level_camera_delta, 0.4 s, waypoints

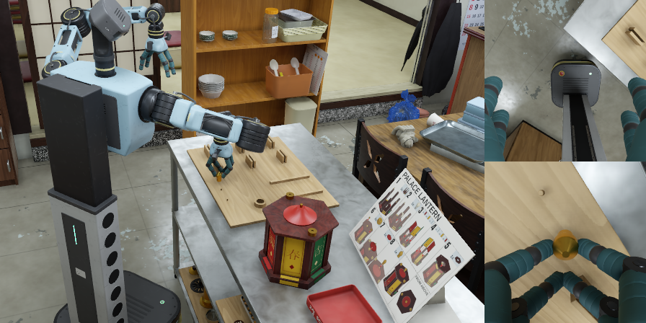R -33 1074 1703, 0 100 1, -96 0 26, 17, tips 18 -16 130, 19 17 131, -19 3 130, -19 -7 131. L -303 772 1970, 0 100 0, 87 0 -49, 112, tips 19 66 131, 19 -66 131, -19 -66 131, -19 66 131. Base. Camera 1126, 2 52 86, 100 -5 0

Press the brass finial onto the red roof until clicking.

R513348478500500500485t500519492i500470484m500472481r500528481 L500500500 B500500500
